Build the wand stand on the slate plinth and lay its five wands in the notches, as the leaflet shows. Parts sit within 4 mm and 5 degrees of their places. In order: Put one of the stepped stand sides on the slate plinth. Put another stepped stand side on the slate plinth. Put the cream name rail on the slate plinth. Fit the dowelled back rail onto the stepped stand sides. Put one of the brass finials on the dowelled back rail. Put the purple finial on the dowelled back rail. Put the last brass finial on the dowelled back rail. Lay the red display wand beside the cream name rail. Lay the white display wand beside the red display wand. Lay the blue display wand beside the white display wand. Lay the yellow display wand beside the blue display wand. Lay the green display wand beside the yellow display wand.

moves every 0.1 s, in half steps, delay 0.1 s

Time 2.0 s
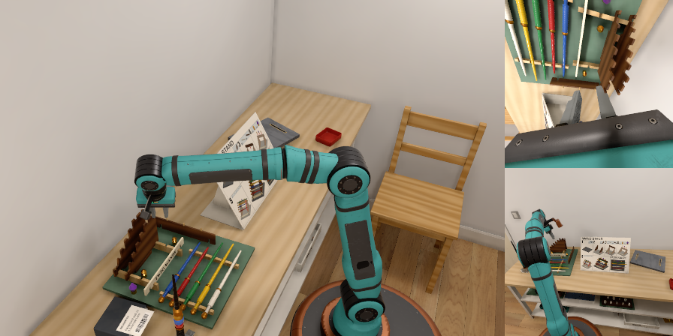C537 R431751522498595530400498499028

R426518473511544496500
R422522471511544496500
R428530474509538496500
R442540484508530497500
R465544498506520497500
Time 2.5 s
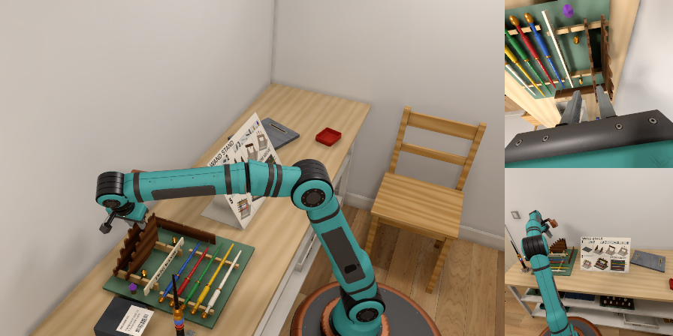C537 R414757515512592536405500532028

R487540508
R502526510
hold
hold
hold
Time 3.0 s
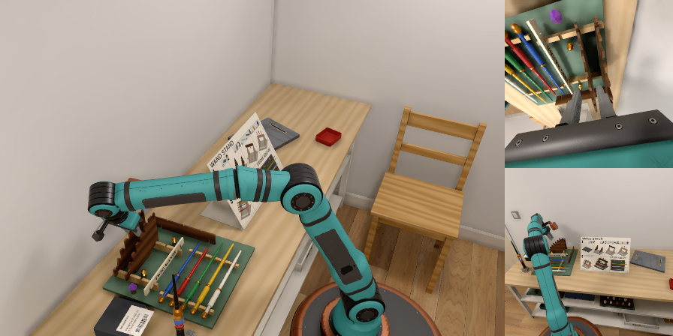C537 R411764516515592537407500538028

hold
hold
R504496501
R505494503
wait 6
R505514505
R506532513
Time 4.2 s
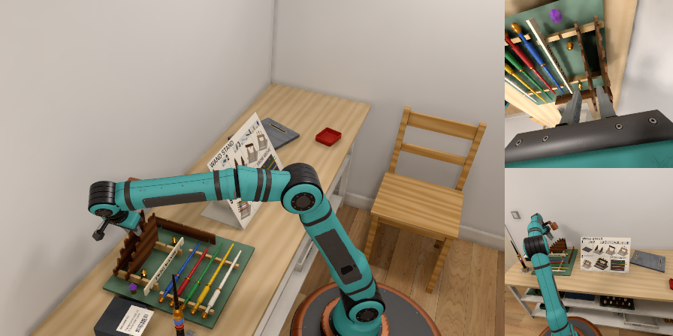C537 R411763516515592537407500538028

R510550521
R513556524
R513560526
R513560526
R513560526
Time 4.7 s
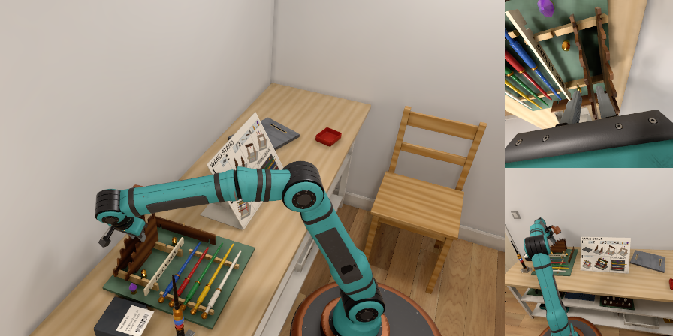C537 R413776521515592537407500538028

R513556524
R512546520
R509534515
R506518509
hold
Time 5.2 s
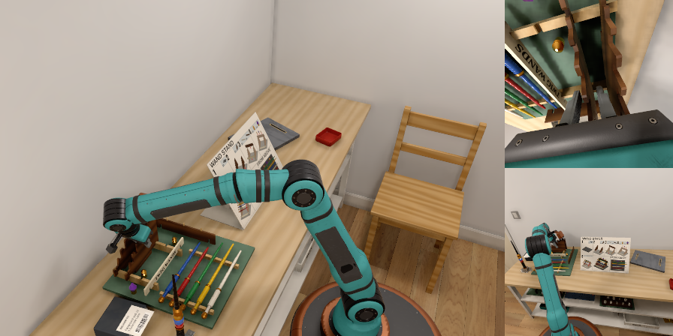C537 R415787526515592537407500538028

R502498502
hold
hold
R502498500500500500472
hold
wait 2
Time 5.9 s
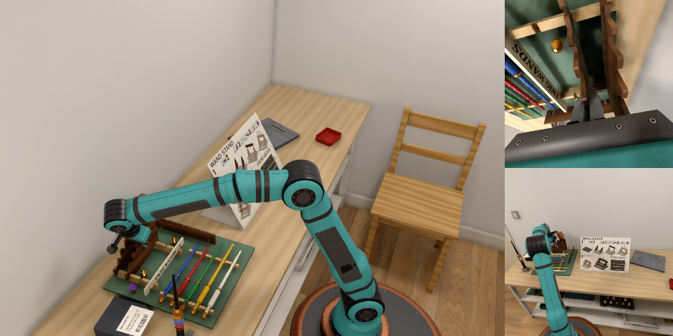C537 R415788526515591537407500538006

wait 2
R502484502
R502464502
R504438501
R504420501
R504420501
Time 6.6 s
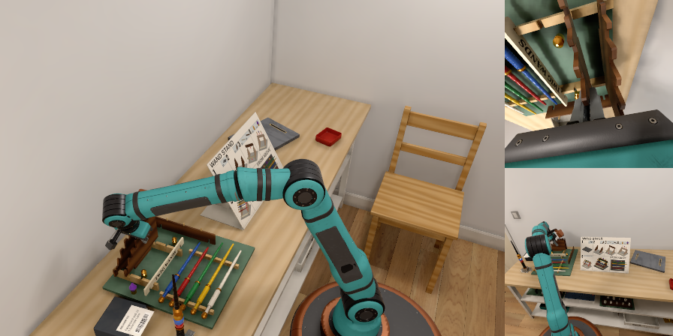C537 R415781526515592537407500538006

R502434500
R500456500
hold
R502490502
hold
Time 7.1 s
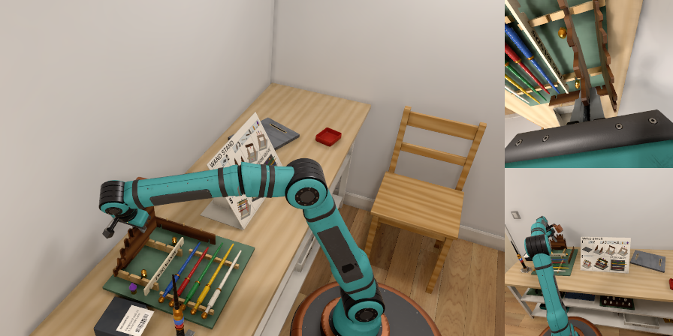C537 R415770526515592537407500538006

hold
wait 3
R505480505
R508464513
R521458539500496502500
R536468567500494500500
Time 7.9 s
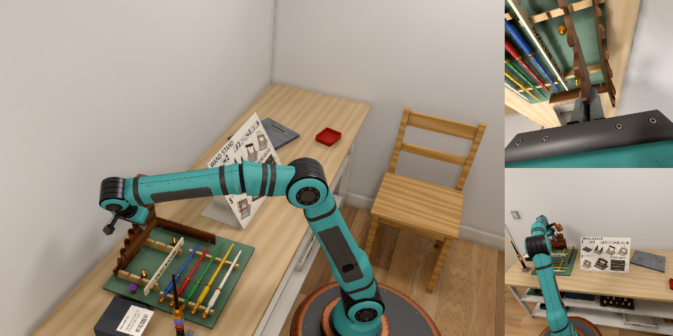C537 R416767527515592537407500537006

R550474595500492500500
R554474610500492500500
R558472618500490502500
R558468620500488502500
R556464618500486500500
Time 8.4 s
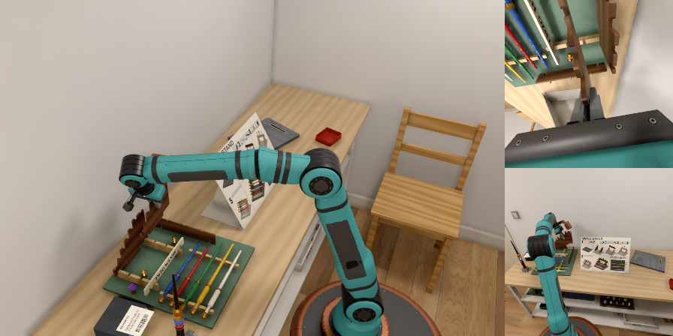C537 R427761549512592538405500531006

R554462618500486500500
R552458617500486500500
R552456617500486500500
R550450617500486500500
R550448617500484500500
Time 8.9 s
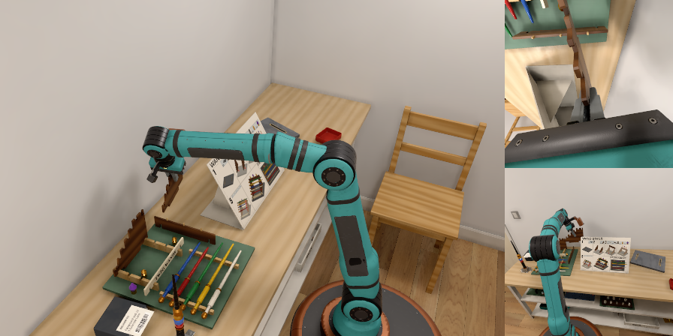C537 R438753576508592538402500520006

R547448615500484502500
R549446613500484502500
R549444613500484502500
R547444613500482500500
R547444613500482500500
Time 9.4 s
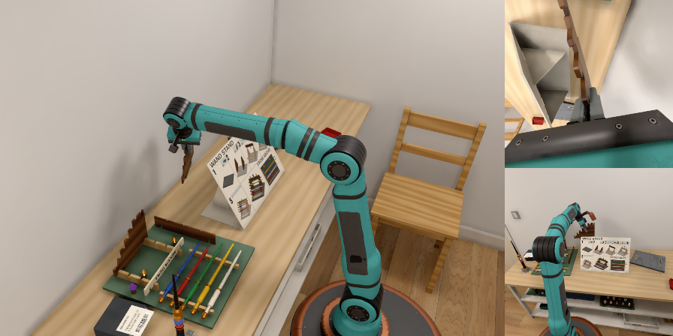C537 R449741602503593538400500508006

R547444613502482500500
R549444611502482500500
R549444611502482500500
R551448613500482500500
R551448613500482500500
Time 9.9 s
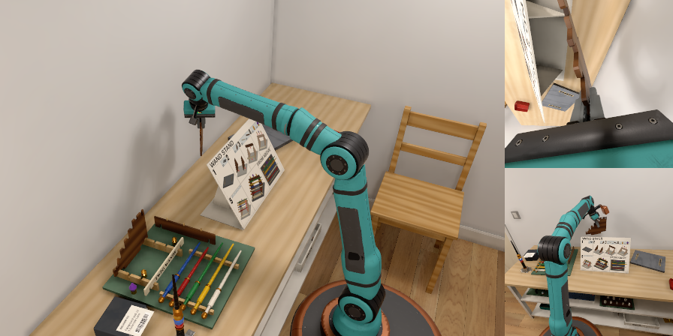C537 R459729628497593538400500493006

R553450612500482500500
R555454612502482502500
R557460614502482502500
R557464614502482502500
R559468613502482500500
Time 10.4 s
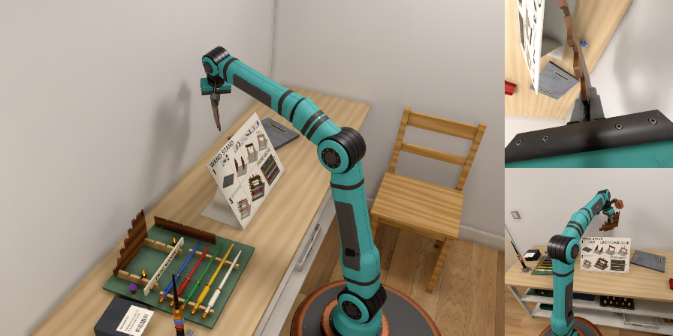C537 R471720654491593537402499478006

R561476613502482500500
R565484612502482500500
R567490612502482500500
R569498610502482500500
R570508607502482502500
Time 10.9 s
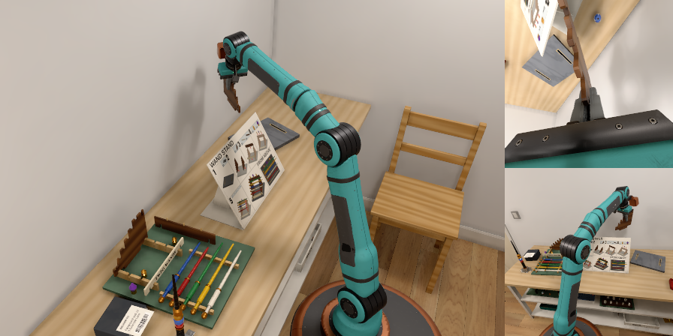C537 R485716680486593535407500464006

R572518605502482502500
R573524603502482502500
R573534601502484500500
R574544596502484500500
R574552592502484500500
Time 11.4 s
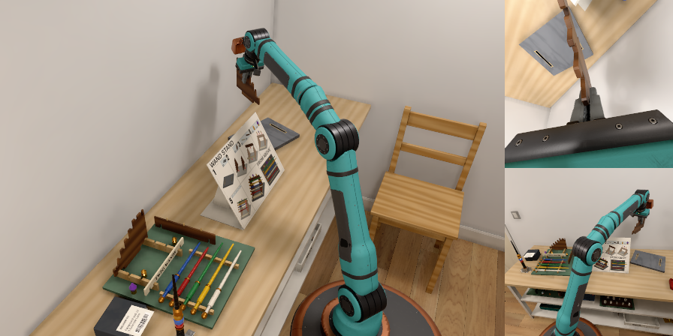C537 R501722704481592534412500452006

R575558588502484502500
R572564584502486502500
R571570581502486500500
R571574577502486500500
R570582573500486500500
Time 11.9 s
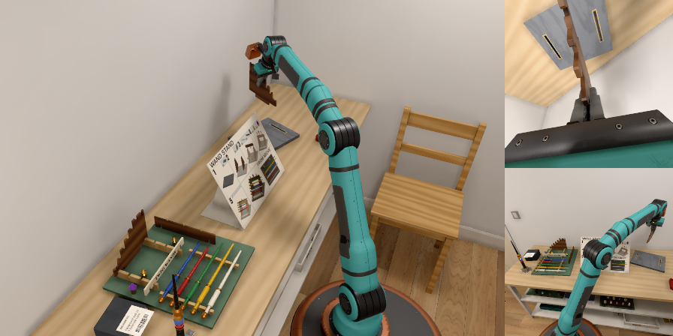C537 R517737724476592532419500441006

R569584569500488500500
R567590565500488500500
R562590560502490500500
R558592552502490500500
R546584540500492500500
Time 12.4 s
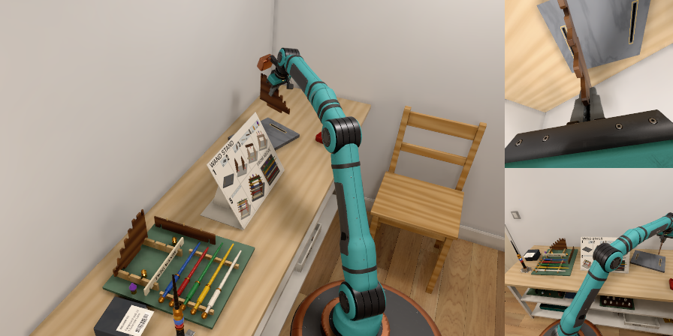C537 R532758740473592530425500434006

R536574528500494500500
R519558515
R509542504
R504520497
hold
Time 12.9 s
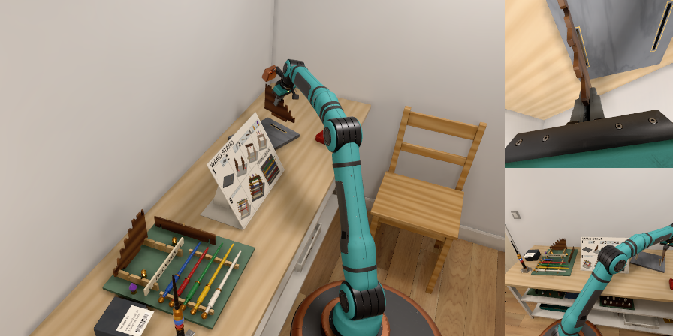C537 R538773746472592529428500431006

hold
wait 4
R499494496
R499494494
hold
hold
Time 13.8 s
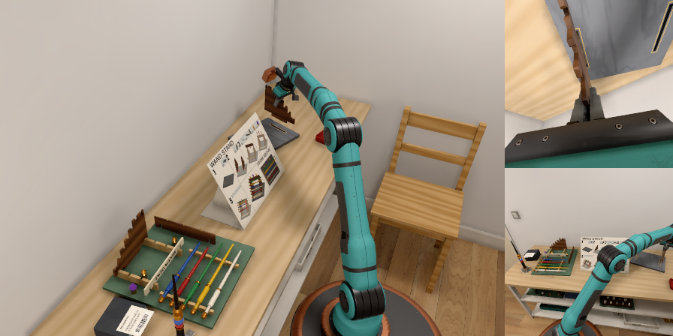C537 R538773745472592529427500431006

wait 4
R500516500
R498536502
R499550504
R498546502
R500534500
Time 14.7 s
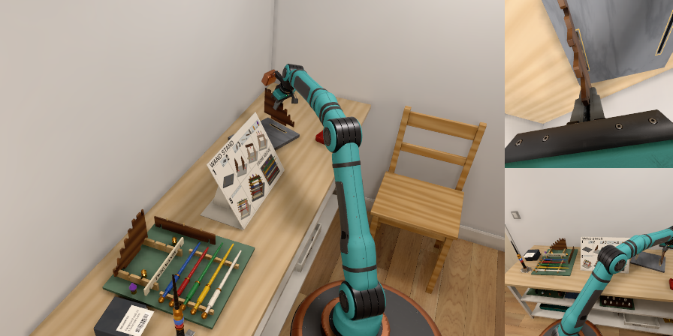C537 R537779746472592529427500431006

R502524498
R502518498
R502516498
R500516498
R500518498
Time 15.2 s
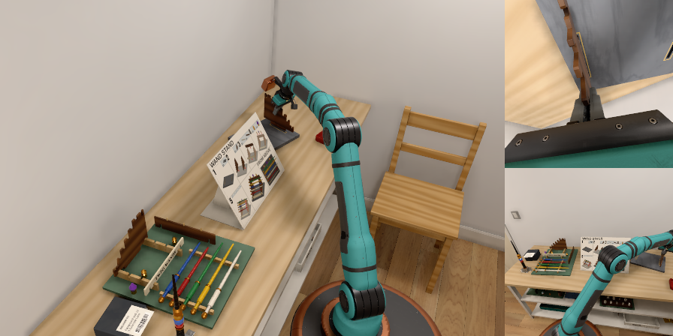C537 R537786746472592529427500431006

R502522498
R502524498500498502500
R502516498
hold
hold
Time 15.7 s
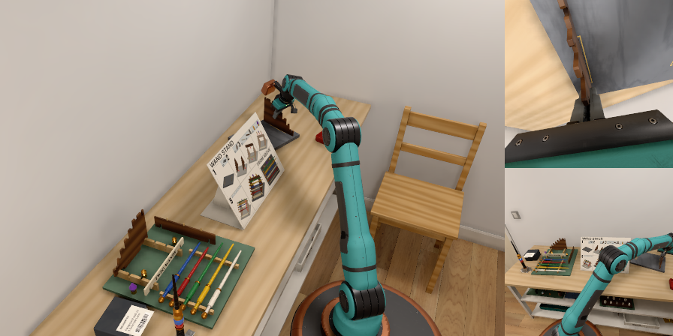C537 R537791746472591529428499431006

hold
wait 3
R500500498500500500516
hold
hold
hold
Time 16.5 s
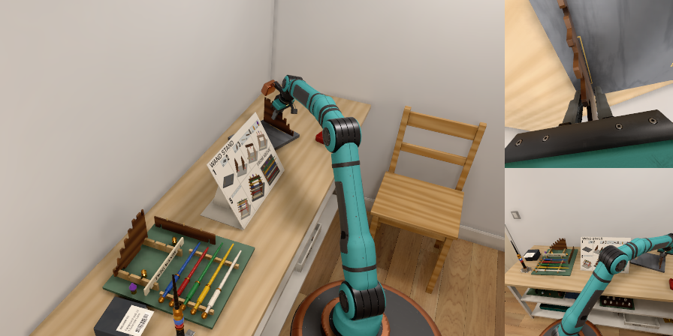C537 R537791746472591529428500431022

hold
hold
hold
hold
R507478493
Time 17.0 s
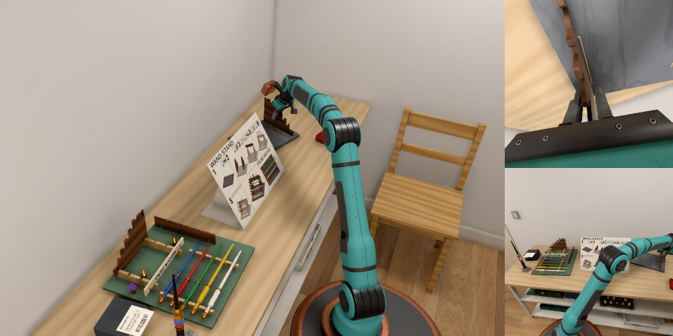C537 R537791746472591529428499431022

R512460486
R520432478
R521418470
R504408455500504500500
R479410439500506500500
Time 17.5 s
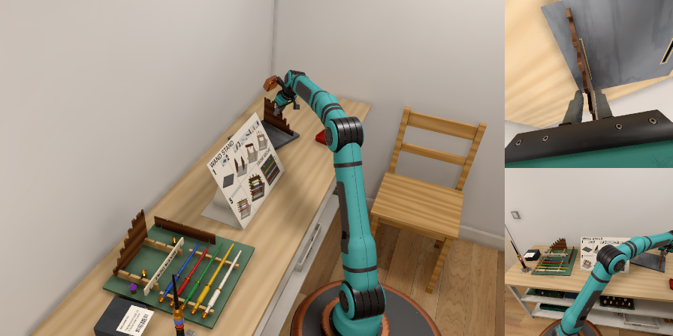C537 R540782743472591529428499431022

R447420422500508498500
R432434415500510498506
R418444409498512498500
R418450407498512498500
R418454405498514498500
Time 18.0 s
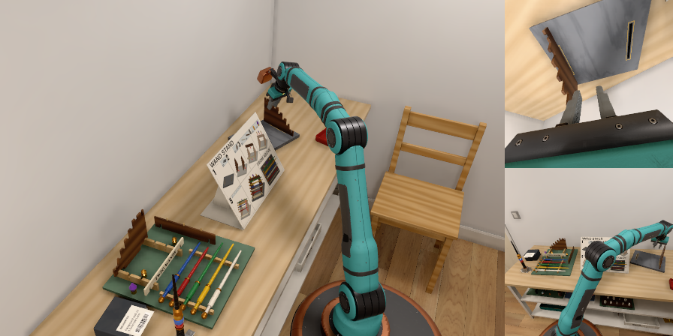C537 R529766727474592530423500436028

R417458403498514498500
R417460403498514498500
R417464401498514498500
R417466401498516498500
R417470399498516498500
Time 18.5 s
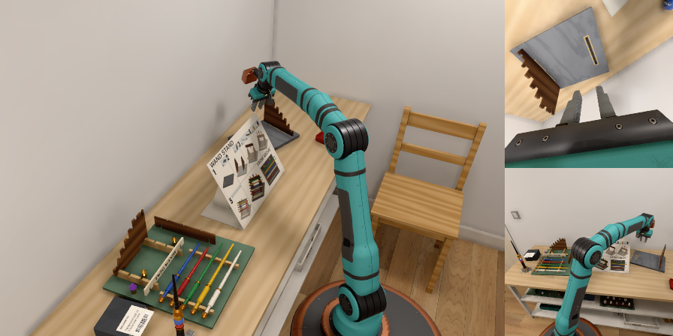C537 R510757706479593531417500445028

R419472399498516498500
R420476397496516499500
R422478394496518499500
R422480392496518501500
R422484392496518501500
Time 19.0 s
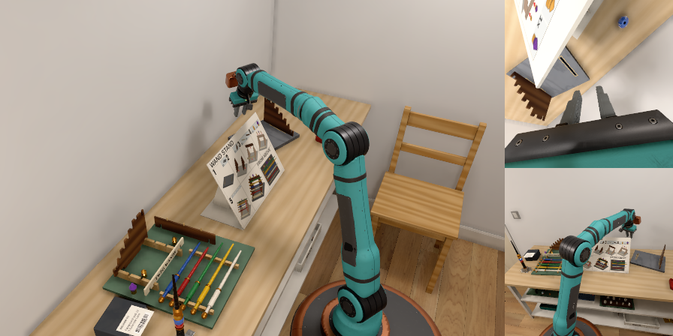C537 R492752683485594532410500456028

R424484392496518499500
R425488390496520499500
R427492389498520498500
R429492387498520500500
R429494387496518501500
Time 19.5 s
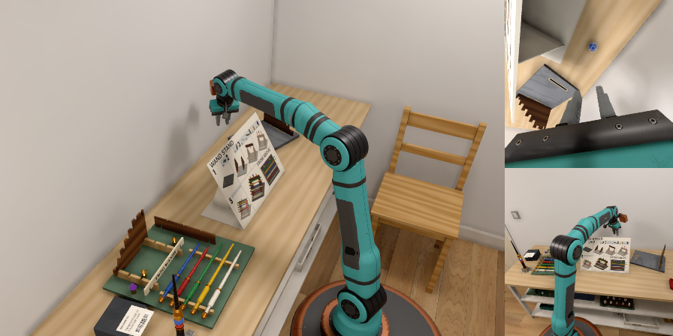C537 R474749659490594531404500470028

R431496387496518499500
R433500386496520499500
R434502384498520498500
R434504382498520500500
R436506382498518500500
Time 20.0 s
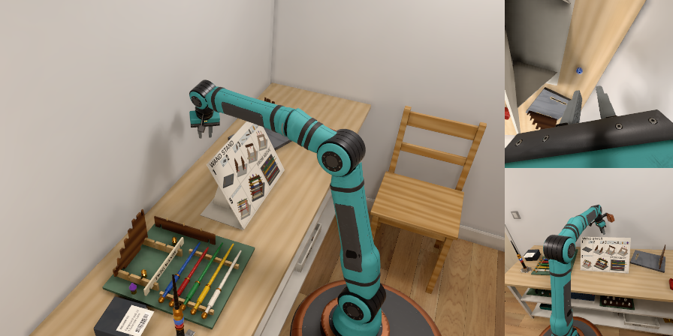C537 R459749634496595530401500486028

R438510383496518501500
R440512383496518501500
R442512382498520500500
R442512380498520500500
R444512380498518500500
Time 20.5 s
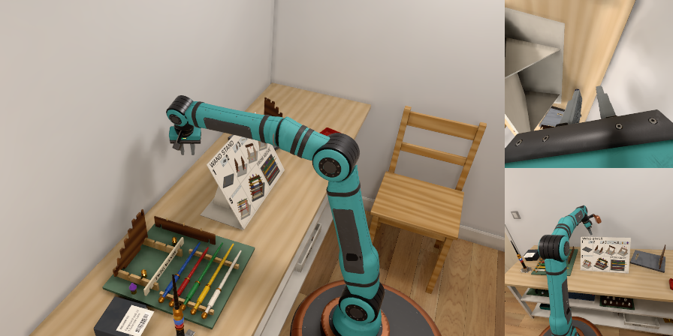C537 R444752607500596530400500501028

R444514380498518500500
R446516382498518500500
R446516382498518500500
R446516382498516500500
R446514382498516500500
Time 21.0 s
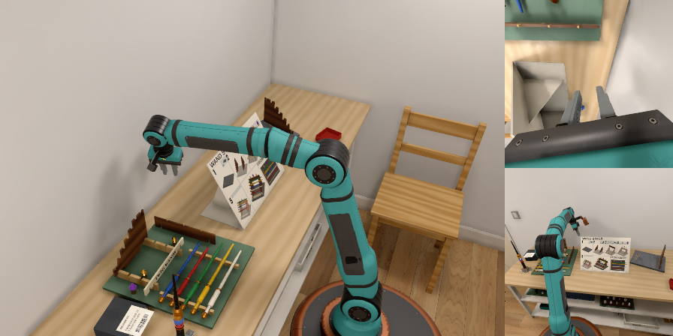C537 R431755580505596529401500515028

R446516382498514500500
R446516382498514500500
R446512380498514500500
R446512382496514501500
R444510382496514501500
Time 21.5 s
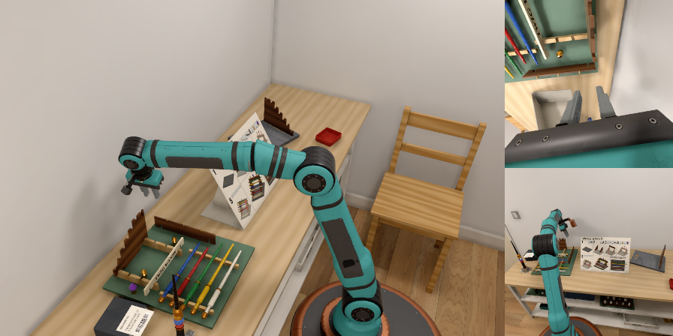C537 R419759553508596528404500527028

R443508386498512500500
R444508392498510500500
R449514410498508502500
R459522432498506502500
R477526463498504500500
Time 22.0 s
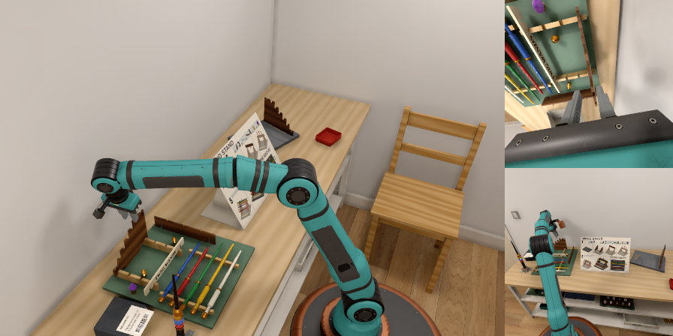C537 R405762528510596526407500536028

R492528487
R502518502
hold
R504498501
R502498502
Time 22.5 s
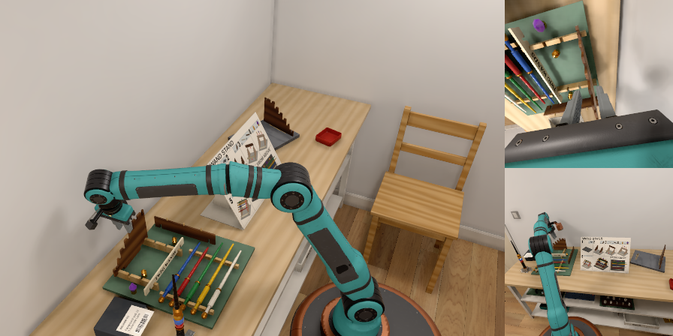C537 R402767523510596525407500537028

hold
hold
hold
R505496503
hold
hold
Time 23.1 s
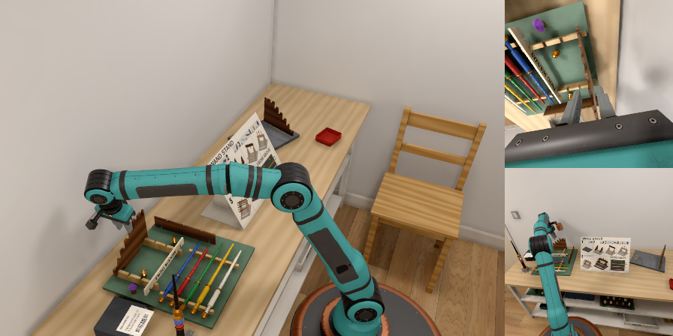C537 R402768524510596525407500537028

R502498502
R502498502
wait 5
R505516505
R506534511500500502500
R507554517
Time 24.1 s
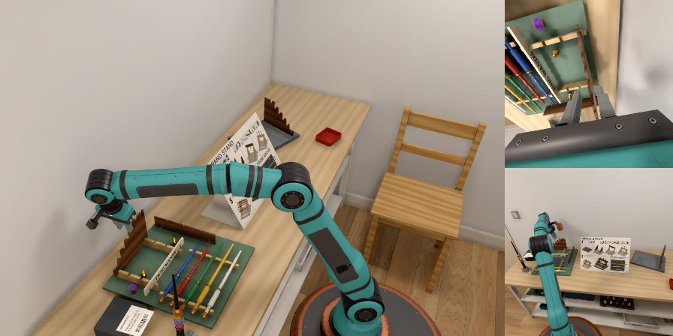C537 R403768524510596525407500537028

R509560519
R509566519
R509564517
R509552515
R506540511
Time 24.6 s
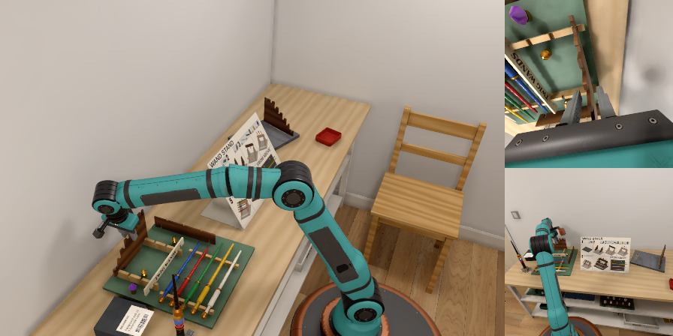C537 R404782528510596525407500537028

R505520507
R503508504
hold
hold
R502496502500500500472
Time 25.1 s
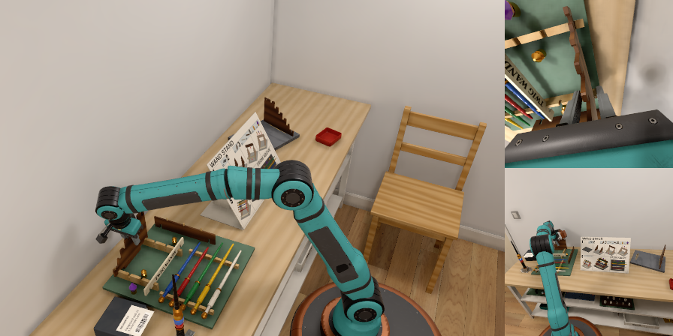C537 R404788529510596525407500537028

hold
hold
hold
R502484500
R502464500
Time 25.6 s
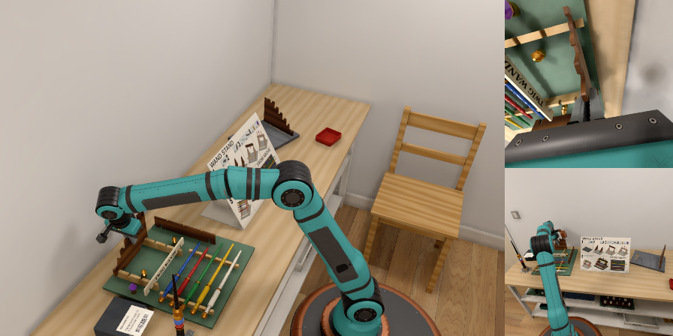C537 R404788529510596525407500537006

R504440499
R504420501
R504420501
R502432502
R502456502
